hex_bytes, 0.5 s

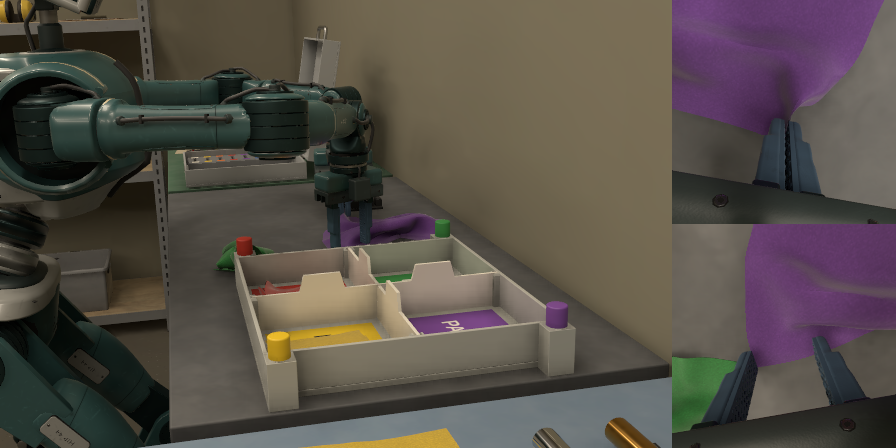R 12 378 1343, 0 100 1, 86 -1 52, 50. L 3 372 1532, -1 100 0, -100 -1 -6, 2. Base. Camera 401, -1 25 97, 100 4 0

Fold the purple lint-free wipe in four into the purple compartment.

7FF7FF89A8008008008C1800800800800800800F90800800800
